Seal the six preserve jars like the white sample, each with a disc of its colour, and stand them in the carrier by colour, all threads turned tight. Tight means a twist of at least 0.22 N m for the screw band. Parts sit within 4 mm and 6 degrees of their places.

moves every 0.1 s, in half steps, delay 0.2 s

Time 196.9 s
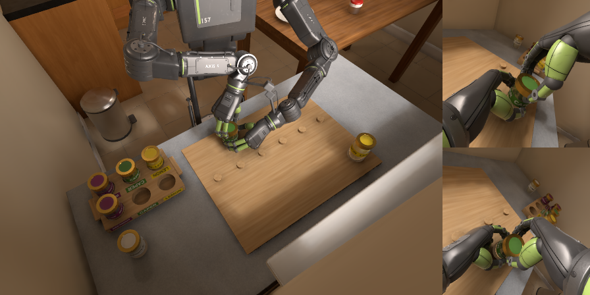C556 R498679388501600501438501421051t513512624i524578625m507580625r490543556l478541551e440613397 L500692388417550526530500595051t514484624i524418626m507419625r490457556l478458551e587660461

R494498500499522501500t507531493
R494498503501516501500e511488500
R493498501500512500500t509532493
R494500500500510500500 Lt502470493i497519497m500520495
R496500501500510500500t510532493m499487497
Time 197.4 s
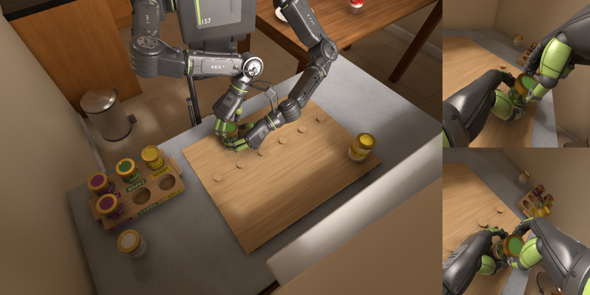C556 R498679387500600500427500432051t511512624i525578625m507580625r490543556l478541551e444610397 L500692388417550526531500595051t513484624i525418626m507418625r490457556l478458551e587660461

R496498501500512500500
R499498501500498500500t511531494 L499496501500500500500
hold
Lt504471493
hold
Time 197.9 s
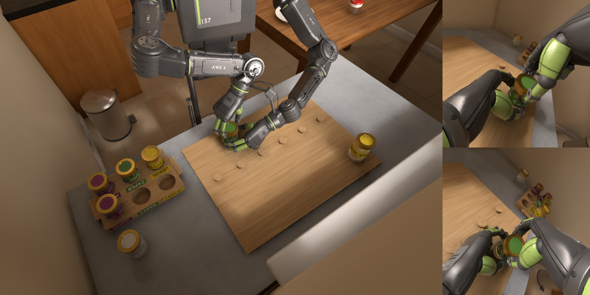C556 R498679388500600500427500432052t513512624i524578625m506580625r490543556l478541551e444610397 L500692388418549528532500595051t512484624i524418626m508418626r490457556l478458551e587660461

Rt510531493
R497498500500500500500t510528495i497490499m499489498 L500498503t503482497i499512498m499513497
R499498501500492500500t510526496i498491499m499490498 Lt500497500i500502500m500502500
R499498501500484500500t510524496i498492499m500491498 L503496503t500502500i500498500m500498500
R497498500500480500500t508522497m500492499 Lt500504500i500497500m500497500
R497492500500484500500t503521497 L503494500t501511500i500493500m500494499r500501501l500501501
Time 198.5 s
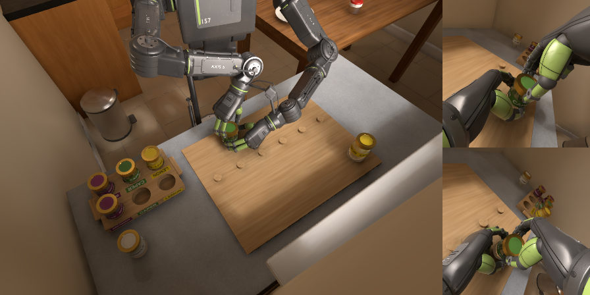C556 R498679388500600500432500427052t519513624i524579625m505580625r490543556l478541551e443609397 L500692388418549528532500595054t512485624i524416626m507416626r490457556l478458551e587660461

R497480500499492499500t499520497m500493499 L507494499t502513500i500489500m500491499r500501502l500500503
R489470494499494499500t497519497 L516490496t502508500m499491499r500502506l500501504
R467466479500490500500t497518497i499490499m501493498 L524484494t502503500i500500499m499498500r500501504l501503504
R443468460500484500500e429466501 L539474488500498500500i500505499m499503500r500501507l501502505
R418474442500476500500t498518497i499491499 L564460483500494500500t501500500i500505500
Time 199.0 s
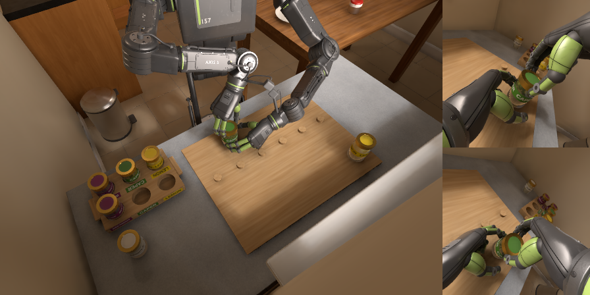C556 R495674385500600500440500420052t519513624i523580625m505580626r490543556l478541551e437605397 L504690387417549527531500595077t514497624i524405626m507405625r490459561l478460555e589659462

R404478434500468500500t498517498 L590450481499490499500r500501503
R400482429500462500500 L608448483500484500500m500501500r500500501l500500501
R402486428499458499500e376486540 L615452488500480500500r500500501e548462537
R400488429499456499500e381492549 L622456492500476500500e548460542
R400488429499454501500e392500555 L625460495500474500500e542466548
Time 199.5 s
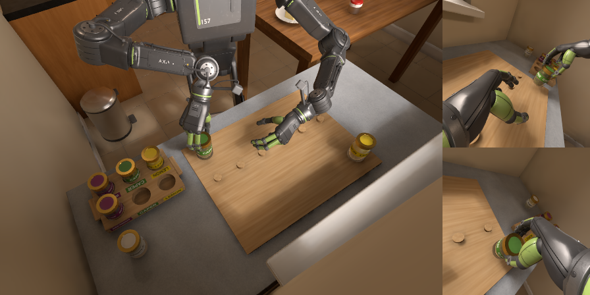C556 R470669366500600501468501405052t516513624i523580625m506581625r490543556l478541551e405599402 L529678382415550516519500598073t515497624i524410625m506409625r490460566l478461559e600651469

R402490428499454501500e411506554 L622466498501472501500e535472549
R400490426497456500500e425508552 L625470498501470501500e533470549
R400492426499458499500t499518497e446508542 L624474501500468500500
R402494428499462499500e462508533 L626478502500468500500
R409494432497468500500 L627482504500470500500
